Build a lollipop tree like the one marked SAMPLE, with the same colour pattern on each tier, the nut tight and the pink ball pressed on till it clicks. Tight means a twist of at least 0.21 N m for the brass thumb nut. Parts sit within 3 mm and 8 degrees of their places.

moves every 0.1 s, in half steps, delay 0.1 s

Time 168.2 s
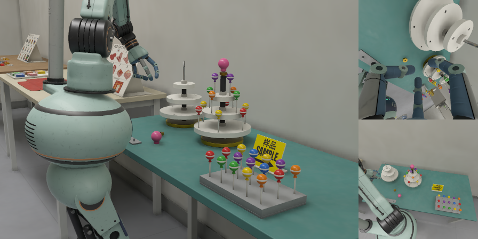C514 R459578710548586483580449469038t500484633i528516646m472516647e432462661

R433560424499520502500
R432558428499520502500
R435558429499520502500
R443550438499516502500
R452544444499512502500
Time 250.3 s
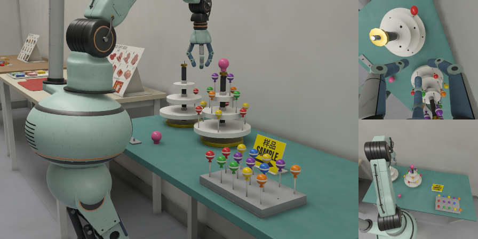C514 R515561709501600508588503453046t500469647i527515647m474515647e468462645

R469498378504518509500
R465500377502516509500
R465502377502514509500
R468506376502514509500
R471508377502512509500
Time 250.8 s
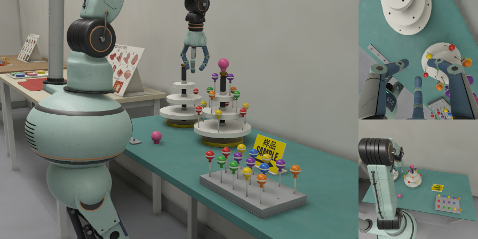C514 R507561675496599513579512439046t500469647i527515647m474515647e461445624

R480512377500510508500
R491516374500510508500
R507520377500510508500
R523526380498508506500
R537532382498506506500
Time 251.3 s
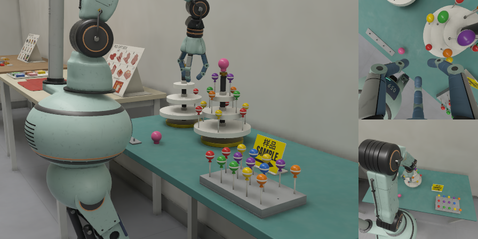C514 R505565641491598516571518432046t500469647i527515647m474515647e457440609

R548536387498506506500
R555538391498506506500
R560540395497506503500
R562544395497504503500
R560546397499502502500
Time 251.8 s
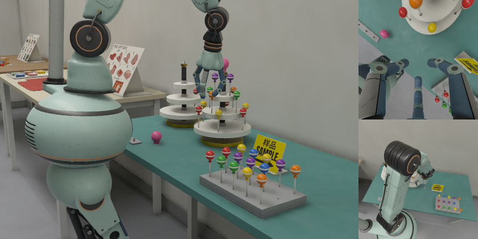C514 R519575611488598517565521427046t500469647i527515647m474515647e471445600

R559548392499504502500
R559548392
R556548395498502501500
R553548399
R548544408
